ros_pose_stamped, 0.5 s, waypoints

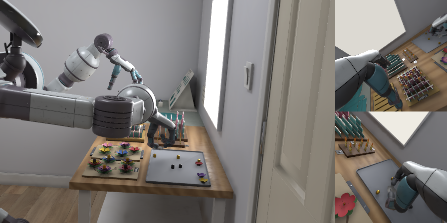R 715 220 52, 0 0 -100, 91 42 0, 12, tips 24 34 133, 26 79 135, 8 54 88. L 501 623 242, 0 0 -100, -100 0 0, 119, tips 21 14 152, 30 -130 154, 6 -130 154. Camera 742 -1548 538, -1 98 -18, 100 2 7
right_pose: {position: {x: 0.7149, y: 0.2199, z: 0.0517}, orientation: {x: -0.536, y: -0.844, z: 0.000, w: 0.001}}
right_gripper: {position: 0.0124}
right_thumb: {thumb_x: 0.0242, thumb_y: 0.0335, thumb_z: 0.1335}
right_index: {index_x: 0.0261, index_y: 0.0786, index_z: 0.1352}
right_middle: {middle_x: 0.0083, middle_y: 0.0542, middle_z: 0.0883}
left_pose: {position: {x: 0.5011, y: 0.6231, z: 0.2420}, orientation: {x: 0.707, y: -0.707, z: 0.000, w: 0.000}}
left_gripper: {position: 0.1190}
left_thumb: {thumb_x: 0.0214, thumb_y: 0.0135, thumb_z: 0.1519}
left_index: {index_x: 0.0299, index_y: -0.1296, index_z: 0.1536}
left_middle: {middle_x: 0.0058, middle_y: -0.1301, middle_z: 0.1545}

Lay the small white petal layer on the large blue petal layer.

right_pose: {position: {x: 0.6015, y: 0.2122, z: 0.0568}, orientation: {x: -0.443, y: -0.896, z: -0.001, w: 0.002}}
right_gripper: {position: 0.0109}
right_thumb: {thumb_x: 0.0242, thumb_y: 0.0341, thumb_z: 0.1331}
right_index: {index_x: 0.0261, index_y: 0.0768, index_z: 0.1349}
right_middle: {middle_x: 0.0082, middle_y: 0.0542, middle_z: 0.0882}
left_pose: {position: {x: 0.5009, y: 0.6227, z: 0.2420}, orientation: {x: 0.707, y: -0.707, z: 0.000, w: 0.000}}
